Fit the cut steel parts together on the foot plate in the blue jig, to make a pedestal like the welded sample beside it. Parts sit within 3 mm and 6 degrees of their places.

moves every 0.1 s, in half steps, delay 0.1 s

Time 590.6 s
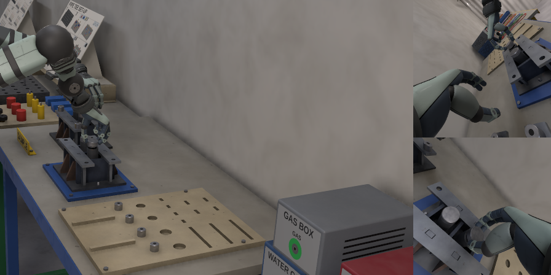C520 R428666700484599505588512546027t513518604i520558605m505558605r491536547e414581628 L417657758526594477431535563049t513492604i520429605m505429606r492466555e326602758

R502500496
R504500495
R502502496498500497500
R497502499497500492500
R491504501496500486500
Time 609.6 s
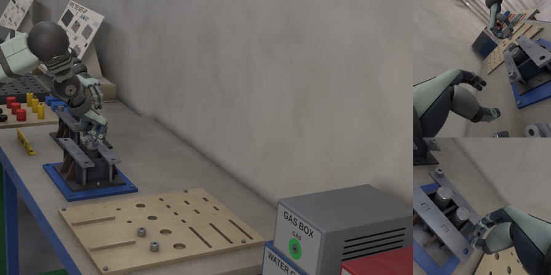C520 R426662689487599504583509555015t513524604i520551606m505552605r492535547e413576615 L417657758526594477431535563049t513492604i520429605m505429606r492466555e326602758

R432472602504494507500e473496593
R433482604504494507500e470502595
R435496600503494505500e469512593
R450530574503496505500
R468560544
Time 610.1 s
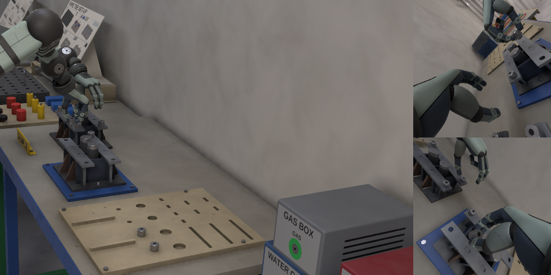C520 R408656718481598506579512560015t513524604i520551606m505552605r492536547e405574640 L417657758526594477431535563049t513492604i520429605m505429606r492466555e326602758

R487560517503498501500
R499544503
R501524494
hold
hold
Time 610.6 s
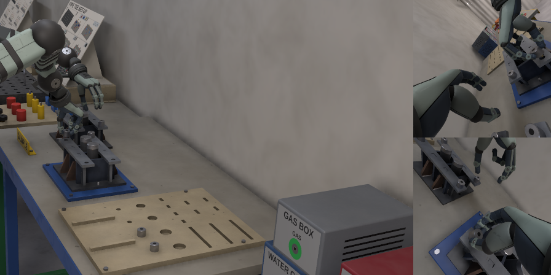C520 R404669724479598507578512561015t513524604i520551606m505552605r492536547e405582649 L417657758526594477431535563049t513492604i520429605m505429606r492466555e326602758

hold
hold
hold
R502498496
R503498493
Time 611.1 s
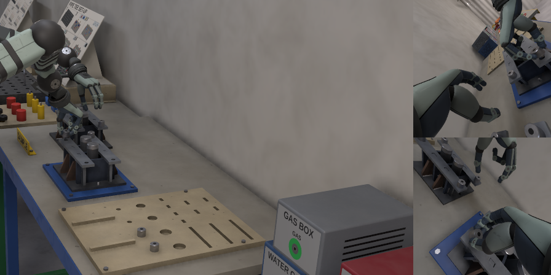C520 R404669724479598507578512561015t513524604i520551606m505552605r492536547e405582649 L417657758526594477431535563049t513492604i520429605m505429606r492466555e326602758

hold
hold
hold
hold
hold
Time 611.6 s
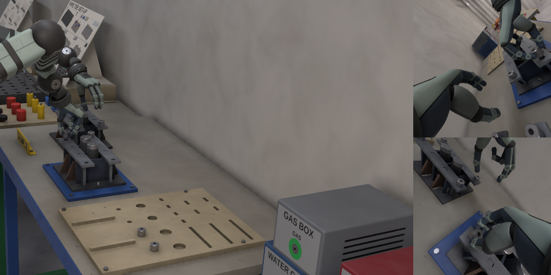C520 R404669724479598507578512561015t513524604i520551606m505552605r492536547e405582648 L417657758526594477431535563049t513492604i520429605m505429606r492466555e326602758

hold
R499504498500502500500
R497508499
R497506499500502500500
R501502497
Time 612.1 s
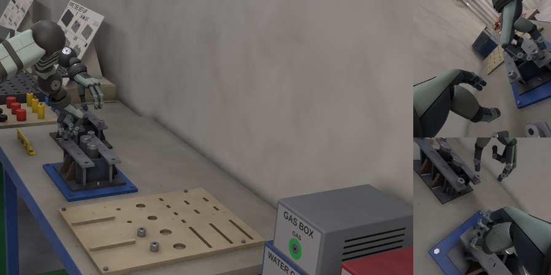C520 R404670724479598507578512561015t513524604i520551606m505552605r492536547e405583649 L417657758526594477431535563049t513492604i520429605m505429606r492466555e326602758

R504500495t501514495m500495498
R506500494
R502502496500500496500
R497502499498500489500
R493504500494500480500
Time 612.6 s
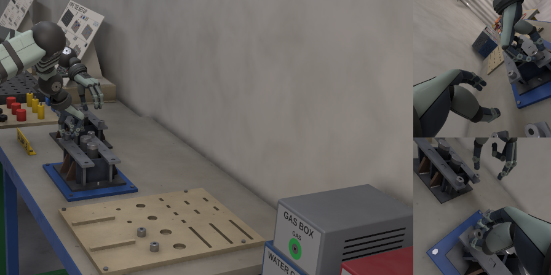C520 R405671724481598507579511560015t512524604i520551606m505552605r492536547e405583649 L417657758526594477431535563049t513492604i520429605m505429606r492466555e326602758

R488504500493500474500
R490504499492500476500
R492502498494500483500
R496500498
hold
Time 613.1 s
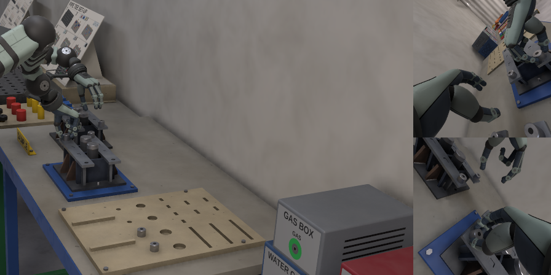C520 R404672725498600502580501560015t512524604i520551606m505552605r492536547e396581658 L417657758526594477431535563049t513492604i520429605m505429606r492466555e326602758

R500500496500500500500
hold
Rt501511498i499494498m500496499 Lt500501500i500499500m500499500
R499498498t500504499i500498499m500499499 Lt500505500i500495500m500496500
Rt500499500i500501500m500501500 Lt500508500i500492500m500492500
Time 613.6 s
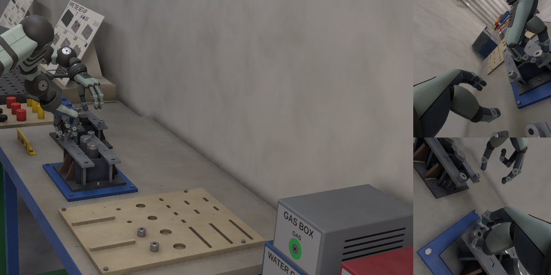C520 R404672724501600501580499560015t512524604i520551606m505552605r492536547e396581659 L417657758526594477431535563050t513492604i520429605m505429606r492466555e326602758

Lt500508500
Rt500499500i500501500m500501500 Lt500505500
R500496496i500501500m500501500 Li500498500
R500492496t500497500i500503500m500503500
R501478494t501494500i499509500m500508500r500499502
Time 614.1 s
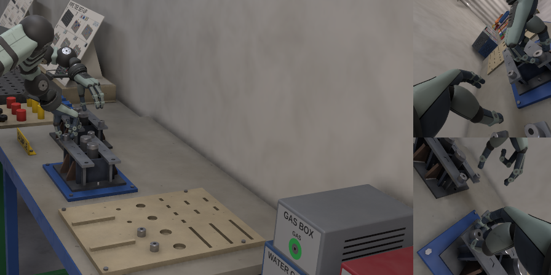C520 R404672725500600501580499560019t512522604i520553606m505554605r492536547e396581659 L417657758526594477431535563066t513500604i520421605m505421606r492466555e326602758

R504460488t501491500i500512500m500510500r500499504
R519452462500502500500t501493500i500509500r500500506
R538454433t500497500r500499505e535470431 L498498494500498500500
R556472408500504500500r500499504e549480413 L498496485495490503500
R565492393500504500500r500499503 L495494477488482507500
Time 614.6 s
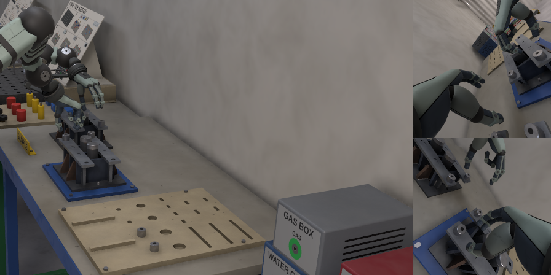C520 R406664720501600501580499560038t513514604i520564606m505564605r492535551e399574649 L417657758526594477431535563067t513501604i520421605m505421606r492466555e326602758

R566506390500506500500 L492492469480472513500
R564512391 L492492460475462516500
R564516391498504501500 L488492455470454519500
R565516393498506501500e535526386 L488492451468452520500
R565516393500506500500 L489490448466450521500
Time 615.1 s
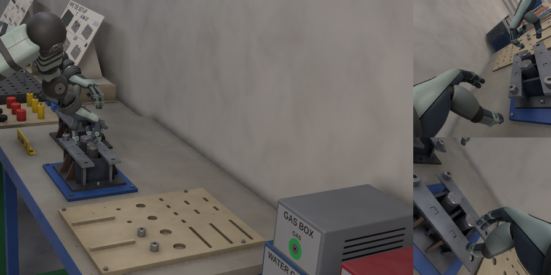C520 R424664692500600501583499556038t513514604i520565606m505565605r492534555e411574621 L415656750523591467414535537067t513501604i520421605m505421606r492466555e319593760

R566516390500504500500 L489494448466450521500
R566516390500504500500 L487500449466450521500
R565516393499506498500 L486508452465452520500
R565514393499506498500e486554391 L488522458470456516500e498510504
R565514393500504500500e477562396 L489538464476464515500
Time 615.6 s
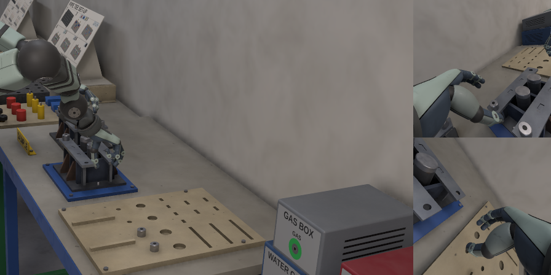C520 R444669659500600500586500552038t513514604i520565606m505565605r492534555e414584588 L412655735527581448404518479067t513501604i520421605m505421606r492466555e313587760

R565518393500504500500e470562408 L492542476485478510500
R565518393499504498500e469562425 L496538490493490504500
R562524395497506499500e472564440 L496522498
R558532400e473558453 L496508500
R550544414499504498500 L497500502500500500500
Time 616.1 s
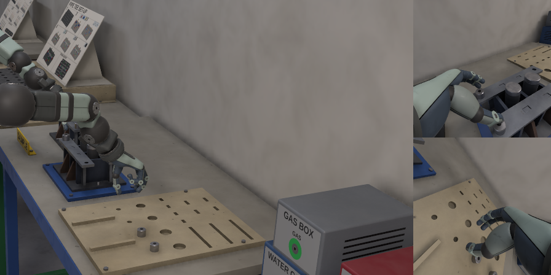C520 R462675630499600500588501548038t513514604i520565606m505565605r492534555e406602563 L411664729531577443409506459067t513501604i520421605m505421606r492466555e315592761

R539552435 L498498501
R522550463
R508538486
R499520498
R496504500
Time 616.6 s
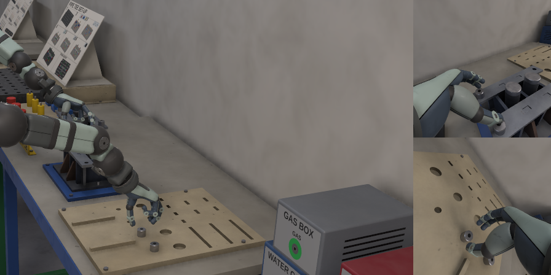C520 R471688615499600499589501546038t513514604i520565606m505565605r492534555e404609560 L412664729531577443409506459067t513501604i520421605m505421606r492466555e315592761

hold
hold
hold
hold
R497498502
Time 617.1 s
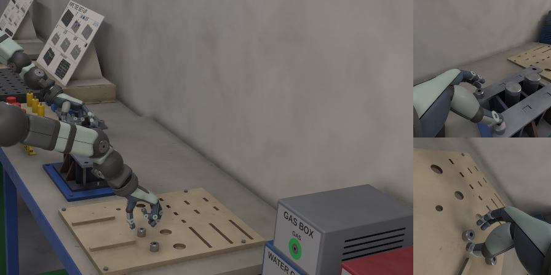C520 R471689615500600499589501546038t513514604i520565606m505565605r492534555e404609560 L411664729531577443409506459067t513501604i520421605m505421606r492466555e315592761

R495496503
R495496503
hold
hold
R496508500i500498499
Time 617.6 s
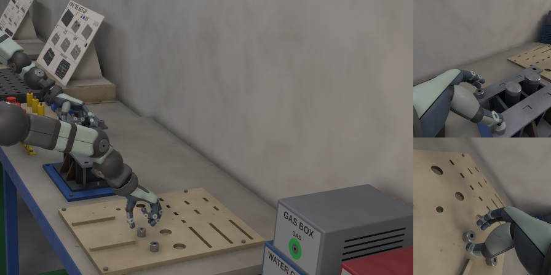C520 R470689616500600499589501546038t513514604i520565606m505565605r492534555e404609560 L412664729531577443409506459067t513501604i520421605m505421606r492466555e315592761

R496518500t500504500i500495499m500496500
R496522500t500505500i500495500m500495500
R497520502i500496500
R497510499t500504500i500496500m500495500
Rt500504500i500495500m500495500
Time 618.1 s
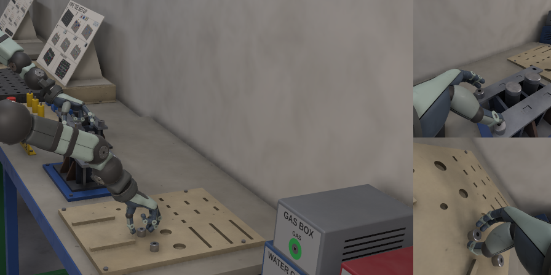C520 R470694616500600499589501546030t513518604i520560605m505560605r492534555e406608562 L412664729531577443409506459067t513501604i520421605m505421606r492466555e315592761

Rm500495500
Rt500504500i500496500m500495500
Rt500504500i500495500m500495500
Rt500504500m500495500
Rt500499500i500495500m499500500
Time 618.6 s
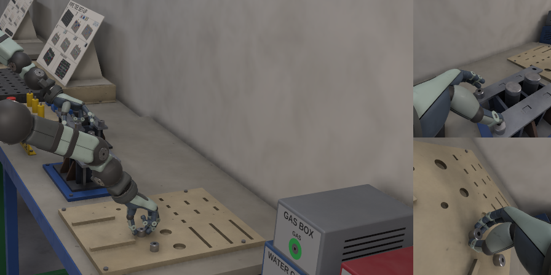C520 R470694616500600499589501546019t513522604i520554605m505554605r492534555e406608562 L411664729531577443409506459067t513501604i520421605m505421606r492466555e315592761

Rt500503499i499499499m500499499
Rt501509498i499497499m500497498r500500499
R496496500t501514496i499496498m500494497r500500497
R497478502t501510498i499496499m500496499
R494456506501500502500i499495499m500495499
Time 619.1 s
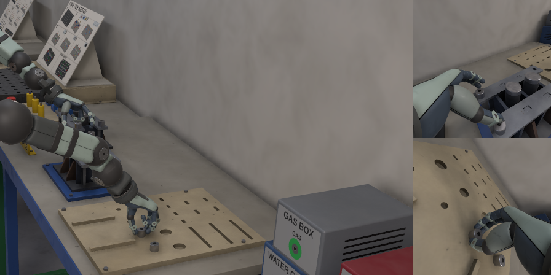C520 R470694616500600499589501546016t513524604i520552605m505552605r492534554e406608562 L412664729531577443409506459067t513501604i520421605m505421606r492466555e315592761

R487440527t500509498r500500498
R476432553500500504500r500500498
R470434576502500506500t501511497m500494498r500500498
R464442593503500508500t501513496i499494498m499494497r500500498 L497500502
R461452603503500508500t501514496i499493498m499493497r500500498 L497504502
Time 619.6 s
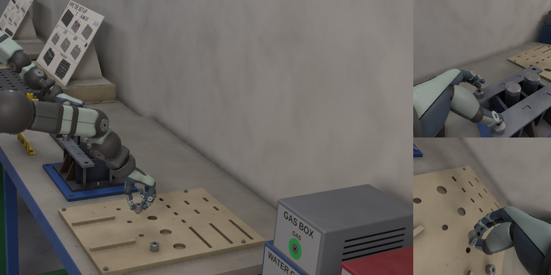C520 R467679627497600501589503546016t513524604i520552606m505552605r492534551e407602565 L411664729531577443409506459067t513501604i520421605m505421606r492466555e315592761

R460458605504500510500r500500498 L496510505497500499500
R458462607504500510500r500501498 L497510502
R458464607504500510500e525460588 L496508500
R458466607503500508500e519464590 L497506499
R458468607503500508500e514468593 L497504499
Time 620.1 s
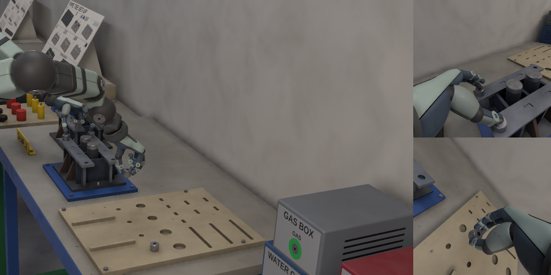C520 R456668655489599503588509546015t513524604i520552606m505552605r492535548e414586586 L411666730531576442409506459067t513501604i520421605m505421606r492466555e316594762

R458472607504500510500t501513496r500501499 L497502499
R462482604504500510500 Lm500499500
R466502592504500507500 L497502499
R472520572503500505500
R483530541502500503500
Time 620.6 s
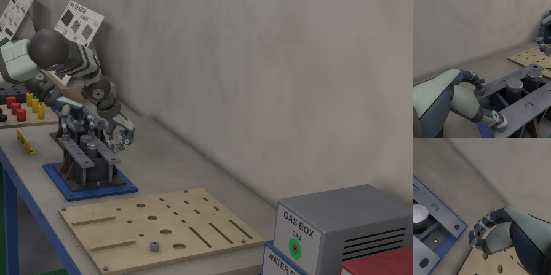C520 R446663684481598506587514547015t513524604i520552606m505552605r492536547e416580610 L411667730531576442409506459067t513500604i520421605m506421605r492466555e316594762

R492530517 Lt499500500
R498520501 Lm499499500
hold
Lm498499500
Lt499500500
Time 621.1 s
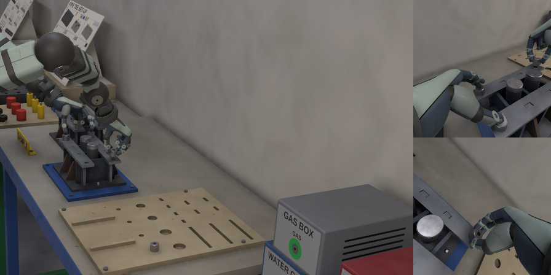C520 R444669689479598507587515547015t513524604i520552606m505552605r492536547e417583616 L411667730531576442409506459067t513501604i520421605m506421605r492466555e316594762

hold
Lt499500500
hold
R499500498
Lt499500500
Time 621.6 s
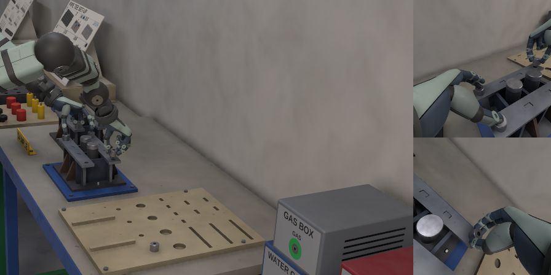C520 R444669689479598507587515547015t513524604i520552606m505552605r492536547e417583616 L411667730531576442409506459067t513500604i520421605m505421605r492466555e316594762

hold
Lm499500500
hold
hold
hold
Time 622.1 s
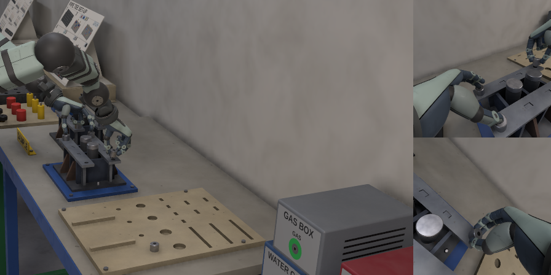C520 R444670689479598507587515547015t513524604i520552606m505552605r492536547e417583616 L411667730531576442409506459067t513500605i520421605m505421605r492466555e316594762

hold
hold
R500502500500502500500
R502506499499504498500
R502506499
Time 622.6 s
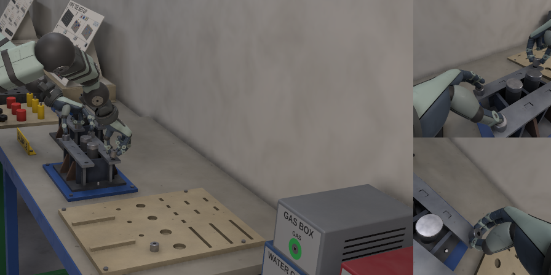C520 R444670689479598507587515546015t513524604i520552606m505552605r492536547e417584616 L411667730531576442409506459067t513500605i520421605m505421605r492466555e316594762

Rt500513496i499493497
R502500499
R503500498
R501500497500500496500
R497502499498500489500
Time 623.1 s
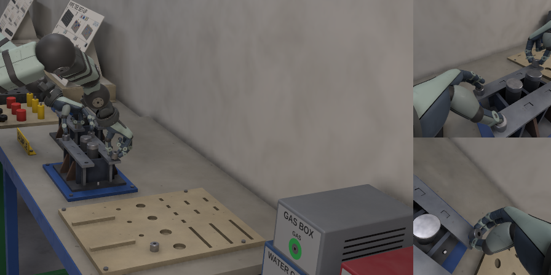C520 R445671689480598507588515545015t512524604i520552605m505552605r492536547e417584617 L411667730531576442409506459067t513501605i520421605m505421605r492466555e316594762

R491504501494500480500
R489504502491500475500 Lm500500501
R489504502492500476500
R491502501494500483500
hold
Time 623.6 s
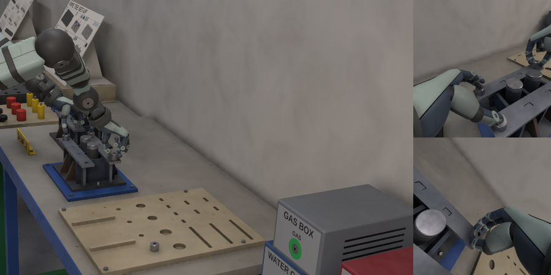C520 R444672689497600502589502545015t512524604i520552605m505552605r492536547e415582623 L411667730531576442409506459067t513500605i520421605m506421606r492466555e316594762

hold
Lt498500500
Lm499500500
Rt501510497i499495498m500496498
Rt500503499i500498499m500498499
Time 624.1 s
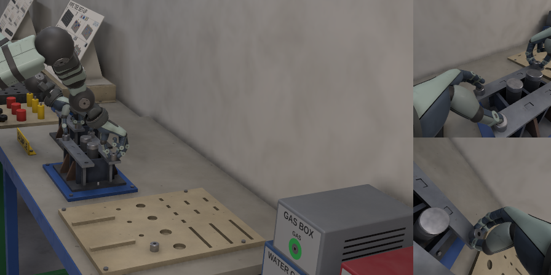C520 R444672689501600500589499545015t512524604i520552605m505552605r492536547e415582625 L411667730531576443409506459067t513501605i520421605m506421606r492466555e316594762

Rt500499500i500501500m500501500
hold
Ri500501500m500501500
R499496498t500499500i500501500m500501500 Lm499499500
R499494498t500497500i500503500m500503500 Lm499499499
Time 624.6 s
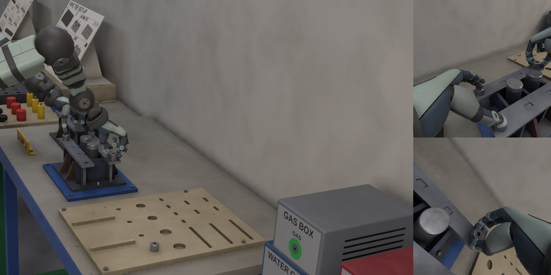C520 R444672689501600500589499545018t512522604i520553605m505553605r492536547e415582624 L411667730531576442409506459067t512501605i520421605m506421606r492466555e316594762

R500480493t500493500i500508500m500509500r500499502
R504466481t500491500i500510500m500511500r500499504e499490472
R517462452t500494500r500499504 Lm499500500
R529468423m501504500r500499505
R539482400r500499505
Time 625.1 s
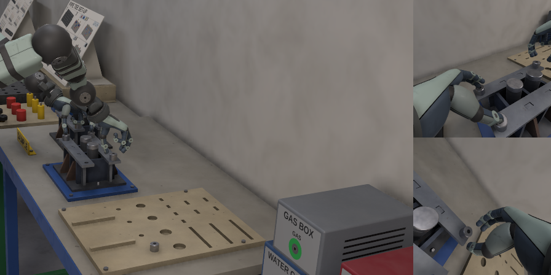C520 R446666685501600500589499545036t512514604i520563605m505563605r492535550e415579617 L411667730531576442409506459067t513500605i520421605m505420605r492466555e316594762

R541498389t501500500
R542510386 Lm500501501
R543516388r500500501e491542392 Lt499500499
R545518387
R545518387
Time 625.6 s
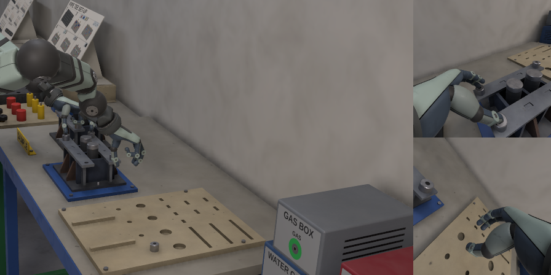C520 R457666656500600501589500545038t513514604i520564605m506564605r492534555e413584588 L411667730531576442409506459067t512501605i520421605m505420605r492466555e316594762

R543516388 Lm500501500
R542516386497498499500
R542518386
R543520388 Lt500500501
R542526391500500500500
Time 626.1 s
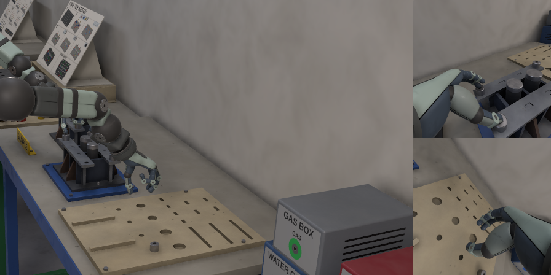C520 R469672625500600500589500546038t513514604i520564605m506564605r492534555e405599564 L411667730531576443409506459067t512501604i520421605m505421605r492466555e316594762

R538536396 Lm499501500
R530546413
R522552434 Lt499499500
R512548462
R503536486
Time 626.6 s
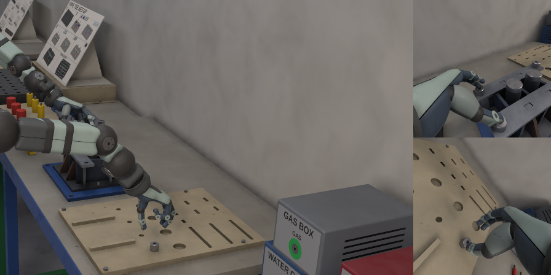C520 R479684600499600500589501546038t513514604i520564605m506564605r492534555e401611557 L411667730531576443409506459067t513501605i520421605m505421605r492466555e316594762

R498520497
Lm500500501
hold
hold
hold
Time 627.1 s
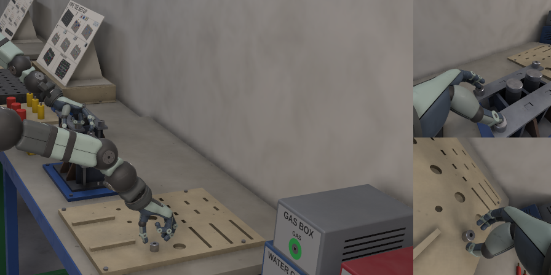C520 R480689598499600500589501546038t513514604i520564605m506564605r492534555e402610558 L411667730531576443409506459067t513500605i520421605m505421605r492466555e316594762

hold
R494496502
hold
hold
hold
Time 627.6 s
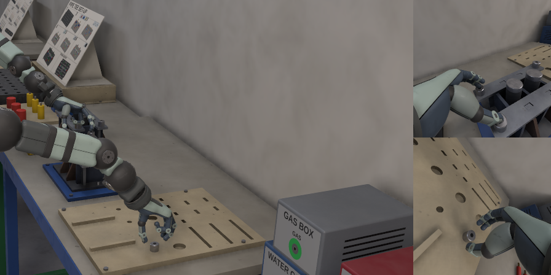C520 R479689598499600500589501546038t513514604i520564605m506564605r492534555e402611558 L411667730531576443409506459067t513500605i520421605m505421606r492466555e316594762

R498508501t500503500i499497500m500496500
R497518502t500505500i499496500m500495500 Lm499501500
R496522500m500495500
R496520500t500504500i500496500m500495500 Lt499500500
Rt500504500i500496500m500495500
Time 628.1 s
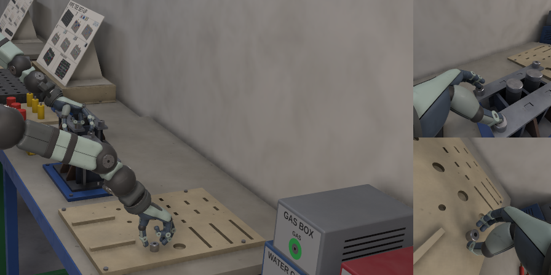C520 R479692598499600500589501546032t513517604i520561605m506561605r492534555e403610559 L411667730531576443409506459067t513500605i520421605m505421606r492466555e316594762

Rm500495500 Lm499500500
R496498500t500504500i500496500m500495500
R496498500t500504500i500497500m500495500
Rt500504500i500496500m500495500
Rt500499500i500496500m500499500
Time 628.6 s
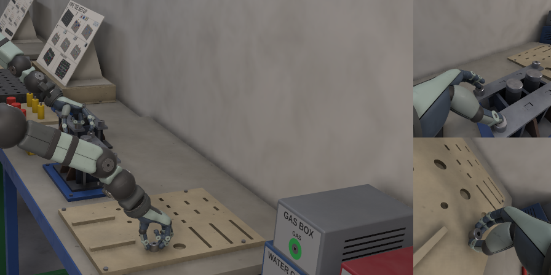C520 R479694598499600500589501546020t513522604i520555605m506553606r492534555e404610560 L411667730531576443409506459067t512500605i520421605m505421605r492466555e316594762

hold
Rt500502500i500501500m500498499
Rt500508498i500499499m500495498 Lm500500499
R497494499t501512497i499497499m499493497r500500498
R497474499
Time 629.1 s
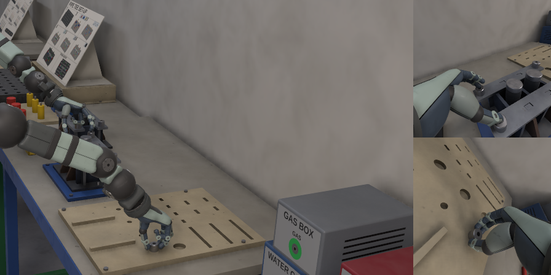C520 R479694598499600500589501546019t513522605i520554605m506552606r492534555e404609560 L411667730531576443409506459067t512500605i520421605m505421605r492466555e316594762

R493452504500500500500t500510498i499496499r500500497
R478434526501500502500
R463428550500500504500i500495499m500493498r500500498e490512488 Lm500500501
R447434574502500506500t500512496m500493497r500500498e501498497
R438446589502500506500t500513496i500494498m500492497r500500498 Lt499500499
